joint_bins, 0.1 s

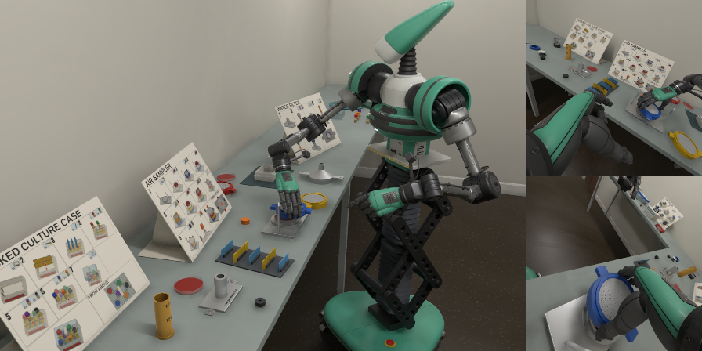R joints 48 21 -56 78 73 -65 -42, 488 13 66, -1 1 -100, 16 99 1, 96, tips 15 -11 123, 21 111 121, 4 111 124, -13 106 122, -28 105 102. L joints -16 28 31 115 88 -75 9, 378 290 181, 0 -82 -57, -100 0 0, 68, tips 15 9 124, 15 -103 124, 6 -44 74, -10 -40 66, -21 -39 60. Torso joints 363. Base. Camera 1244 1450 828, -38 -85 -36, -91 41 -1

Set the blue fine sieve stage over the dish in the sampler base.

129 128 129 124 130 127 124 243 128 128 128 128 128 128 128 128 128 128 128 128 128 128 128 128 128 128 128 128 128 128 181 128 128 128 128 128 128 128 128 128 128 128 128 128 128 128 128 128 128 128
